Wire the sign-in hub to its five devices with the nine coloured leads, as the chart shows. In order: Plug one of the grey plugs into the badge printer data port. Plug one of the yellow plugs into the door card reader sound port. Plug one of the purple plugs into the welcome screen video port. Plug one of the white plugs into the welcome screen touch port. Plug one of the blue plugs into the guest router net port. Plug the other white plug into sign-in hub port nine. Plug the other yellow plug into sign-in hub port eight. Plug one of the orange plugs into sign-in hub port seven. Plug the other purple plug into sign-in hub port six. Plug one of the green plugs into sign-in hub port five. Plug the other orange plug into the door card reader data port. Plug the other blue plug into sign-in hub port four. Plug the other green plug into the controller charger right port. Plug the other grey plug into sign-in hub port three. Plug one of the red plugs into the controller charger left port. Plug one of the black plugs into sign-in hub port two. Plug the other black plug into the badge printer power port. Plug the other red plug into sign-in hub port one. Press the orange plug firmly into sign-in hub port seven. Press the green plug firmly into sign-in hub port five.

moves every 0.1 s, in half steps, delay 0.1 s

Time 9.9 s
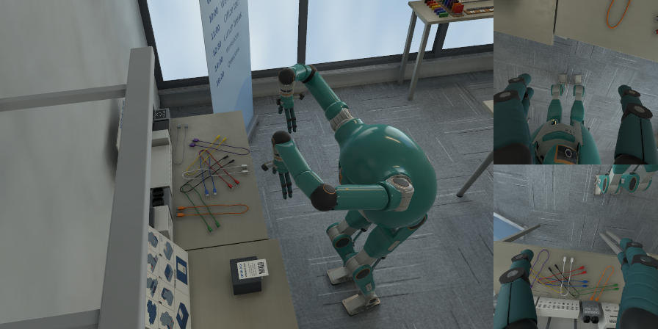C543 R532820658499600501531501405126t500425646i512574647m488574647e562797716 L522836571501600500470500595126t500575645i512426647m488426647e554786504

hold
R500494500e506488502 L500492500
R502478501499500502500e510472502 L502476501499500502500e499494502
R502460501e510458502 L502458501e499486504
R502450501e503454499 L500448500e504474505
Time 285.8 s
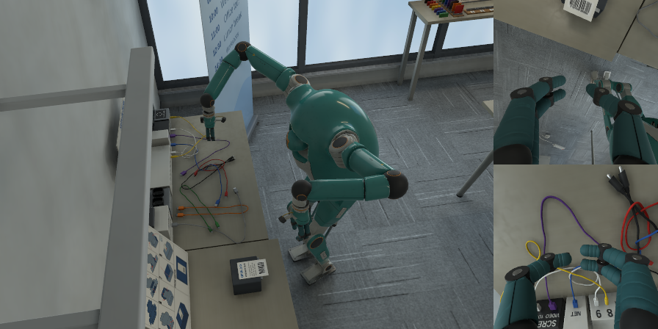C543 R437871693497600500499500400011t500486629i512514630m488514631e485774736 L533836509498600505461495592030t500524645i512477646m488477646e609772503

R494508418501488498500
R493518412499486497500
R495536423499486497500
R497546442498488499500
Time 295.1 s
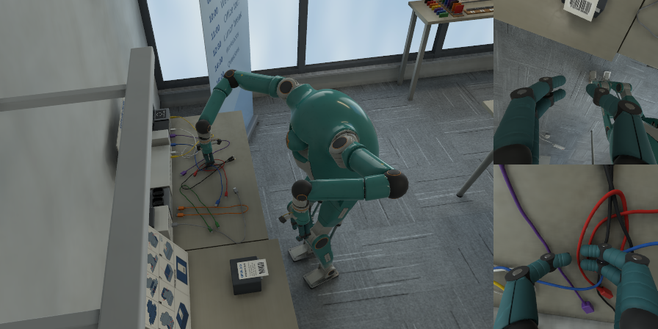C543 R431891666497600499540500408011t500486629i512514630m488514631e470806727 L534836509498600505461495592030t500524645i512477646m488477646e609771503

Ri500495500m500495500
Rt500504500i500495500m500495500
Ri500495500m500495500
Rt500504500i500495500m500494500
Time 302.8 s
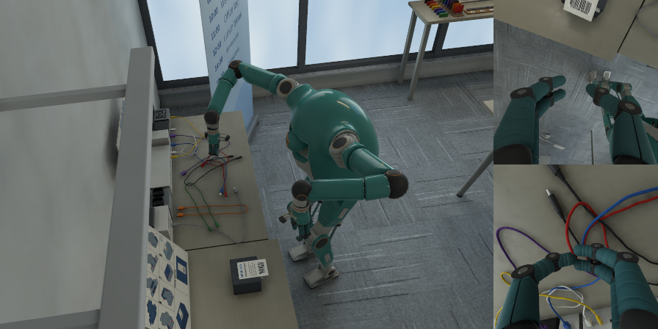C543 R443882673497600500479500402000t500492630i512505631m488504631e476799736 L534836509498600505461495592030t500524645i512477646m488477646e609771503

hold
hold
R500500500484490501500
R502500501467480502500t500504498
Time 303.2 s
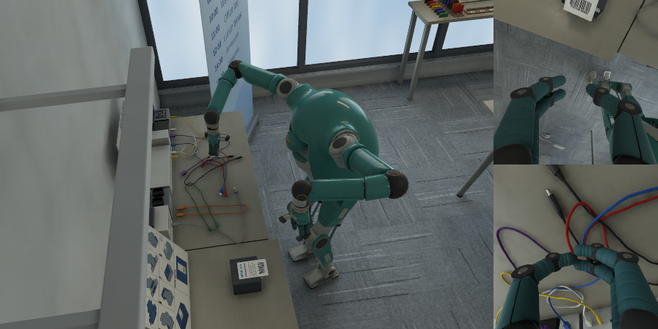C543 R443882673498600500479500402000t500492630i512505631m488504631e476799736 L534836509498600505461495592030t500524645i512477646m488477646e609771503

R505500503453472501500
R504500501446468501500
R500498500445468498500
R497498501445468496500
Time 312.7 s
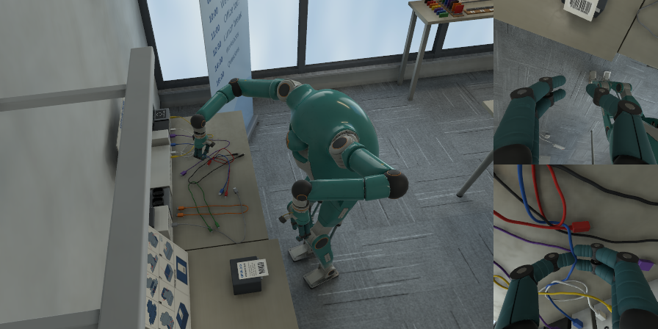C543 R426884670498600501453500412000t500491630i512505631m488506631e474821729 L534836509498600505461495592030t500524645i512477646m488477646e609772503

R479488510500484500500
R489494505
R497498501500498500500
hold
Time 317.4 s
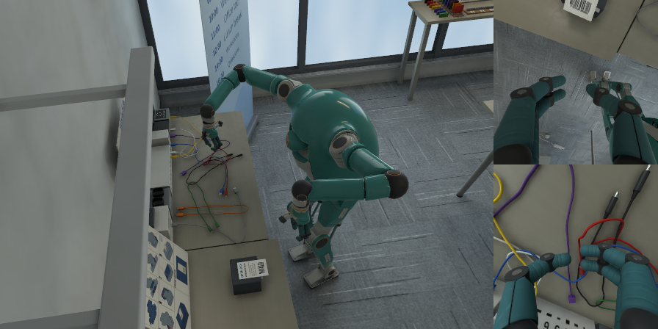C543 R438878679498600499575501434011t500485629i512514630m488514630e481807741 L534836509498600505461495592030t500524645i512477646m488477646e609771503

Rt500500501
R500500500500500500500
hold
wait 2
R494514491511500491500
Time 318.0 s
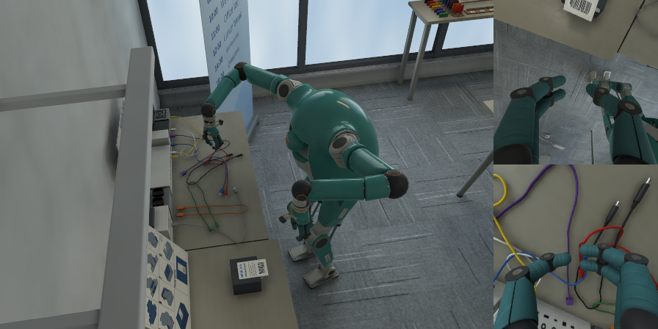C543 R439878681499600499577500436011t500485630i512513630m488513630e482806743 L534836509498600505461495592030t500524645i512477646m488477646e609771503

R490526483520500482500
R490532479524500480500
R493532485521500483500
R497532491513500492500
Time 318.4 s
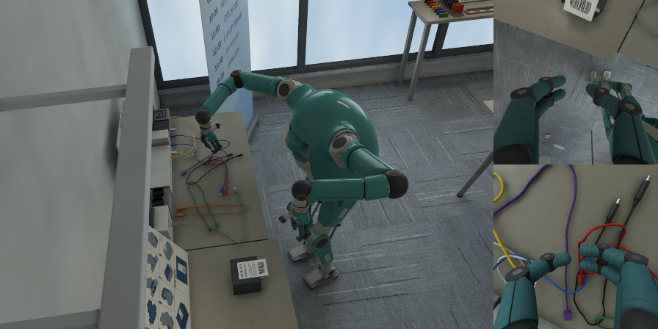C543 R438883678509599510577500436011t500485630i512513630m488513630e475814734 L533836509498600505461495592030t500524645i512477646m488477646e609771503

R501530496504500498500t500505499i500496500m500496500
R500518500i500495500
Rt500505499i500495500m500496500
Rt500504500i500495500m500496500
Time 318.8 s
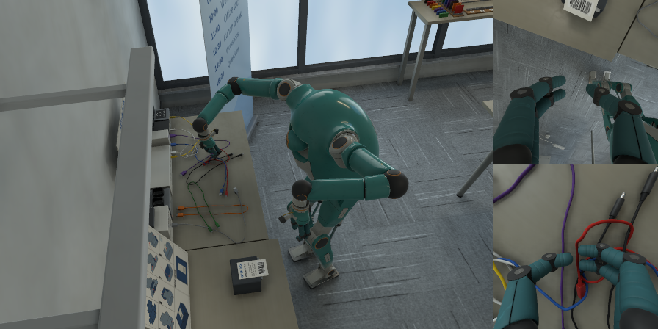C543 R437889677513598516577500436005t500489629i512510631m488511630e473818729 L534836509498600505461495592030t500524645i512477646m488477646e609771503

Rt500503500i500495500m500496500
Rt500504500i500495500m500496500
Rt500504500i500495500m500495500
Rt500504500i500495500
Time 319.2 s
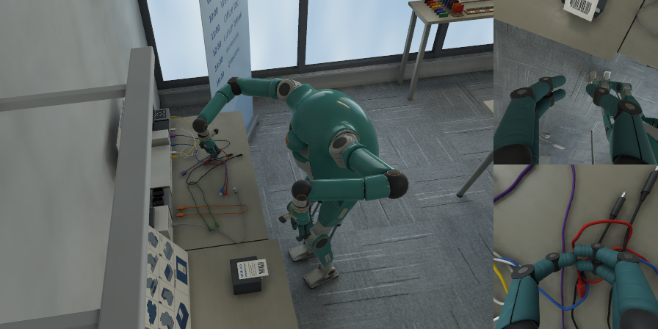C543 R437889677513598516577500436000t500493629i512505631m488506630e473818729 L534836509498600505461495592030t500524645i512477646m488477646e609771503

Rt500504500m500495500
Rt500500499i500498499m500499500
R502498501t500502498i500497498m500498499
R509482511504500498500t500503498m500498498
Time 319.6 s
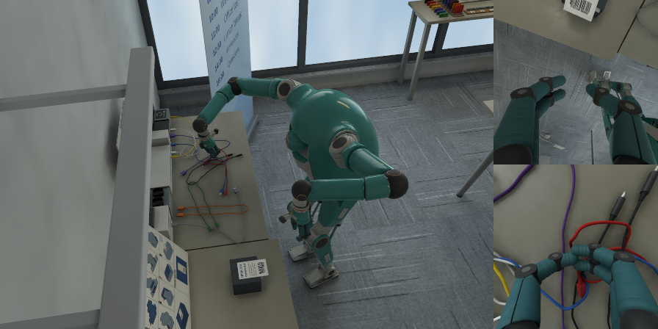C543 R437889677513598516577500436000t500495630i512502632m488503631e473818729 L534836509498600505461495592030t500524645i512477646m488477646e609771503

R520464521505504496500
R528452527503522499500
R534450528499542502500m500498499e522452545
R534452521497560505500
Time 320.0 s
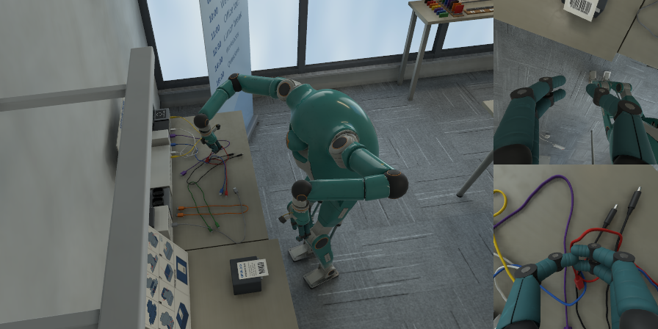C543 R441882681515597517572501430000t500495630i512502631m488503631e475814733 L533836509498600505461495592030t500524645i512477646m488477646e609771503

R531456507497572508500
R527462497498580510500
R523470492498584510500
R520474489499582512500
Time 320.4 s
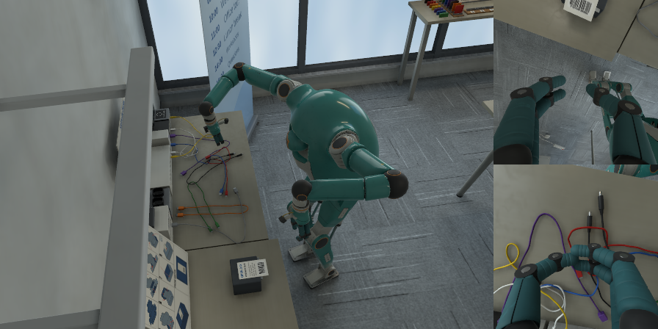C543 R448872683516599505528501404000t500495630i512502631m488503631e481804742 L534836509498600505461495592030t500524645i512477646m488477646e609772503

R518478488502576511500t500499500i500502499m500501500
R515482489502564508500
R511486491501546506500t500500499
R505494496501524503500t500501499i500500499m500499499
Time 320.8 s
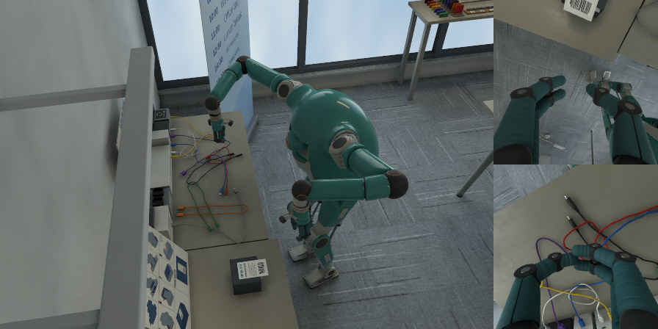C543 R452867680509600497472500404000t500495630i512503631m488504631e485798746 L534836509498600505461495592030t500524645i512477646m488477646e609772503

Rt500502499
R500500500
hold
Rt500501500
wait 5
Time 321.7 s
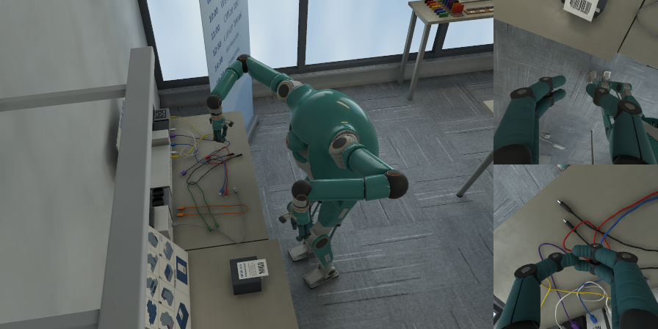C543 R453866680508600496462500407000t500496629i512504630m488504631e485797746 L534836509498600505461495592030t500524645i512477646m488477646e609772503

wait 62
R492510504501482503500
R485520507502462504500t500497500i500502500m500502500
R482526509501444506500t500493500i500507500m500507500
R479528510498432506500t500490501i500510500m500509500
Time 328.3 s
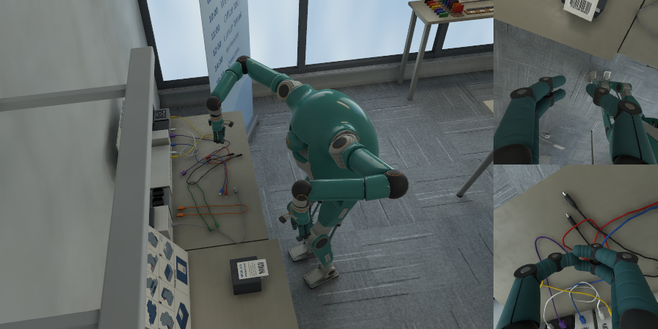C543 R451869681506600499481500402000t500494629i512505630m488505630e485798746 L534836509498600505461495592030t500524645i512477646m488477646e609772503

R479530510498426506500m500508500
R480528511497428508500t500495500
R482524509497442508500
R484520509498458503500e500496500
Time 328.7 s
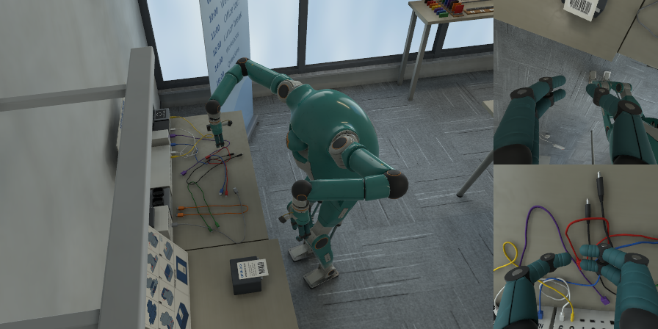C543 R446875683500600500534500406011t500485630i512514630m488514630e485801746 L533836509498600505461495592030t500524645i512477646m488477646e609772503

R491512503499478502500e500500500
R497504501499492502500
hold
R500500500
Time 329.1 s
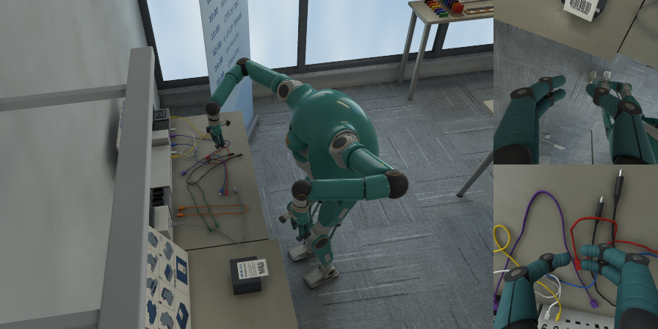C543 R444878684498600499547500412012t500485629i512514630m488514630e485801746 L533836509498600505461495592030t500524645i512477646m488477646e609771503

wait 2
R496522502501498498500
R494544505501494498500
R493556507501492498500
R494556505501494498500
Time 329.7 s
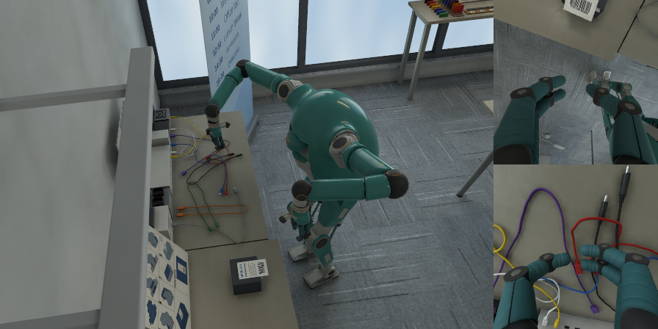C543 R443882684499600499549500413012t500485629i512514630m488514630e484804745 L534836509498600505461495592030t500524645i512477646m488477646e609771503

R498546503
R499532502t500505500i500496500m500496500
R500516500t500506500i500495500m500495500
Ri500495500m500495500
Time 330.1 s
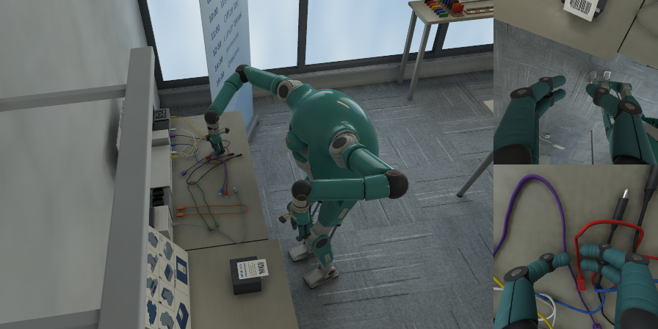C543 R442892685500600500551500414011t500486629i512513630m488514631e484810744 L533836509498600505461495592030t500524645i512477646m488477646e609771503

R500500500t500504500i500495500m500495500
Rt500503500i500495500m500495500
Rt500504500i500495500m500495500
Rt500504500i500494500m500494500
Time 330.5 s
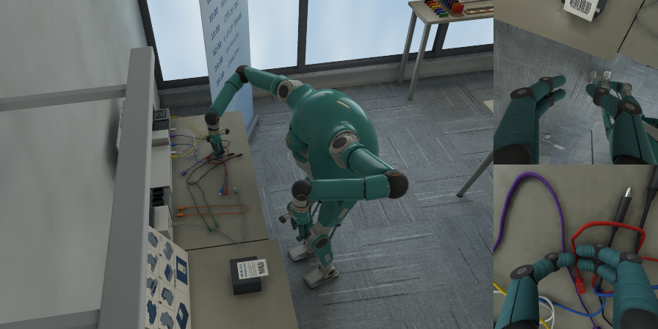C543 R443893685500600500551500414000t500491630i512508631m488508631e484811744 L534836509498600505461495592030t500524645i512477646m488477646e609771503

Rt500505499i500494499m500494499
Rt500501499i500498499m500498499
Rt500504497i500496497m500496497
hold
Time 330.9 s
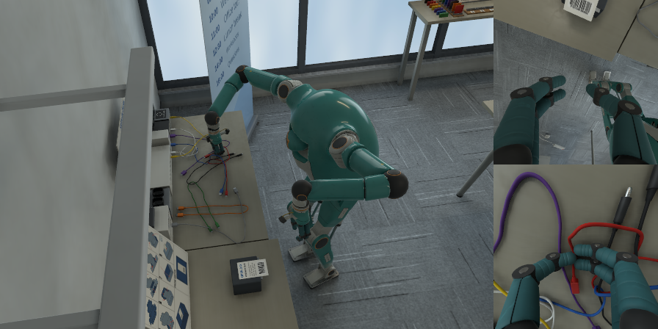C543 R443893685500600500551500414000t500492631i512506633m488505632e484811744 L534836509498600505461495592030t500524645i512477646m488477646e609771503

Rt500505497
hold
hold
R500496500
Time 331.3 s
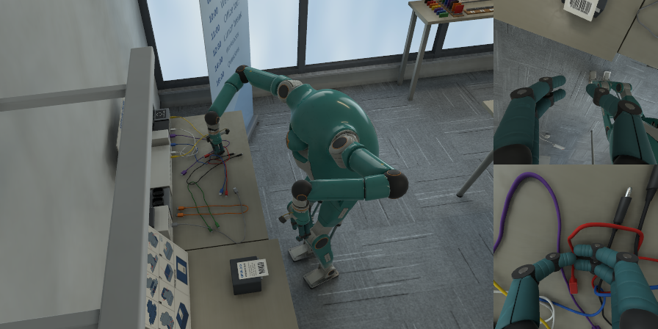C543 R443893685500600500551500414000t500492631i512506632m488505631e484811744 L534836509498600505461495592030t500524645i512477646m488477646e609771503

R504480501500502500500
R507462500499508502500
R513452499501520503500
R517452497501534503500
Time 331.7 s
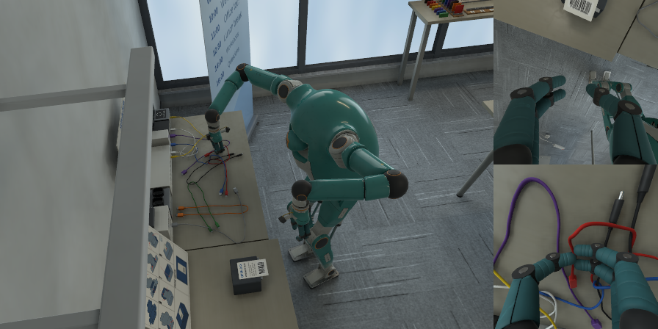C543 R443889685499600500549500413000t500492631i512506632m488505631e484808745 L533836509498600505461495592030t500524645i512477646m488477646e609771503

R519456494501550503500
R522462493500564500500
R521466490502572501500
R524466490502574501500
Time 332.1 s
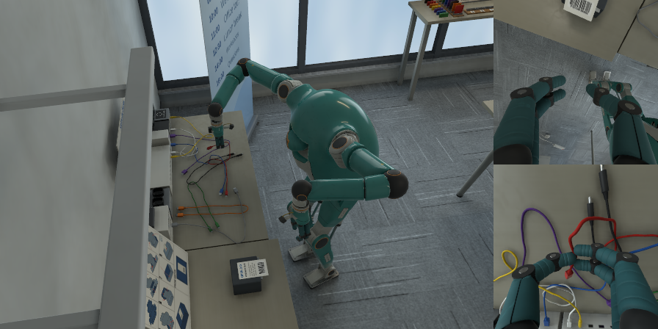C543 R447879684498600500515500401000t500492630i512506632m488504631e486802747 L534836509498600505461495592030t500524645i512477646m488477646e609771503

R522466489501570503500e502472501
R521470490501566503500e502476501
R517476493500554500500
R512484496500538500500
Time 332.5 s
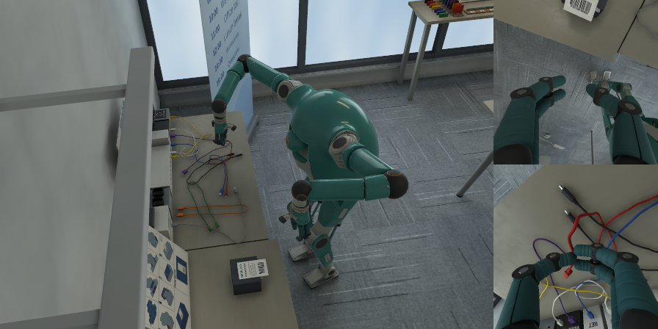C543 R453872682498600501462500407000t500492630i512506632m488504631e486797747 L534836509498600505461495592030t500524645i512477646m488477646e609772503

R507490497500520500500
hold
hold
hold
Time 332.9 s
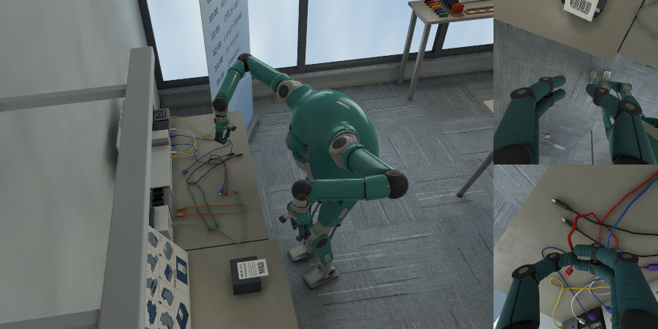C543 R454869681499600501446500416000t500492630i512506632m488504631e487796747 L534836509498600505461495592030t500524645i512477646m488477646e609772503

hold
R502498490502522501500
R506496477502546501500
R511494466501564503500
